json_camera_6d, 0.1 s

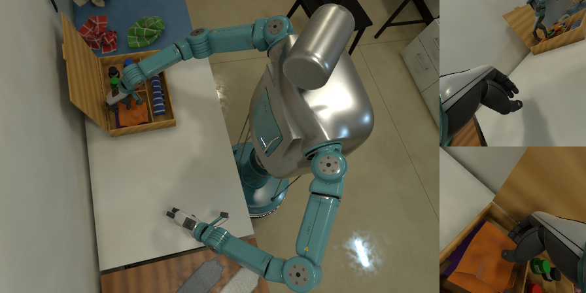R -410 -160 1313, 1 34 94, -99 15 -4, 32, tips 15 23 124, 21 70 126, 4 70 125. L -153 256 1170, -36 6 93, 83 48 29, 17, tips 15 -31 124, 21 -62 125, 4 -62 125. Base. Camera 1275, 12 -36 -92
{"right": {"position": [-0.410, -0.160, 1.313], "rotation": [0.156, 0.927, -0.342, -0.988, 0.152, -0.040], "gripper": 0.032, "thumb": [0.015, 0.023, 0.124], "index": [0.021, 0.070, 0.126], "middle": [0.004, 0.070, 0.125]}, "left": {"position": [-0.153, 0.256, 1.170], "rotation": [0.424, -0.877, 0.224, 0.830, 0.476, 0.291], "gripper": 0.017, "thumb": [0.015, -0.031, 0.124], "index": [0.021, -0.062, 0.125], "middle": [0.004, -0.062, 0.125]}, "base": [0.000, 0.000, 0.000]}

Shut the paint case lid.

{"right": {"position": [-0.405, -0.165, 1.303], "rotation": [0.156, 0.927, -0.341, -0.988, 0.146, -0.057], "gripper": 0.032, "thumb": [0.015, 0.024, 0.124], "index": [0.021, 0.071, 0.126], "middle": [0.004, 0.071, 0.125]}, "left": {"position": [-0.153, 0.255, 1.170], "rotation": [0.424, -0.877, 0.224, 0.830, 0.476, 0.291], "gripper": 0.016, "thumb": [0.014, -0.031, 0.124], "index": [0.021, -0.063, 0.125], "middle": [0.004, -0.063, 0.125]}, "base": [0.000, 0.000, 0.000]}
